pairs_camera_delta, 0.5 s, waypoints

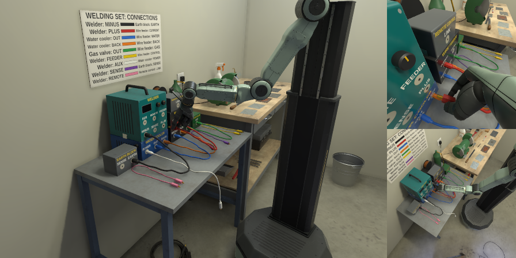R -102 -12 1477, -53 82 21, 42 3 91, 6, tips 20 39 148, 21 73 150, 8 54 76, -13 52 67. Base. Camera 1480, 0 -93 -37

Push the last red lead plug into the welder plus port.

position x=-26 y=-5 z=+15 rotation rx=-1.0 ry=+4.5 rz=+1.9 grip=-6 thumb thumb_x=+6 thumb_y=+37 thumb_z=-17 index index_x=+7 index_y=-36 index_z=-17 middle middle_x=+0 middle_y=+0 middle_z=+0 ring ring_x=+0 ring_y=+0 ring_z=+0
